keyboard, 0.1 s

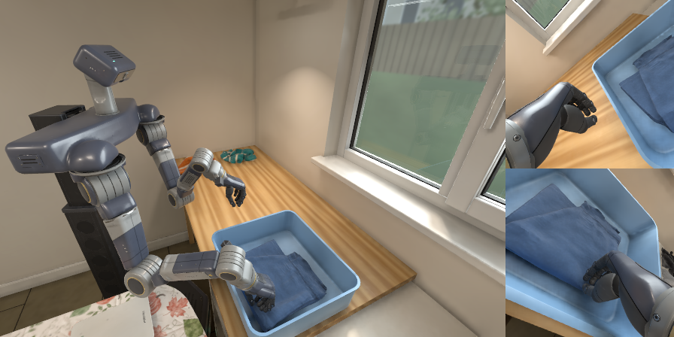R 7 704 455, -16 98 -7, 89 18 41, 4, tips 15 37 124, 21 57 126, 4 57 125, -13 57 122, -28 59 109. L -67 555 762, 0 100 0, -91 0 -42, 4, tips 15 -38 124, 21 -56 126, 4 -57 125, -12 -57 122, -27 -59 109. Base. Camera 1542, 0 46 89, 100 0 0

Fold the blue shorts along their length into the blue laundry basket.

R> a1 f6 s1
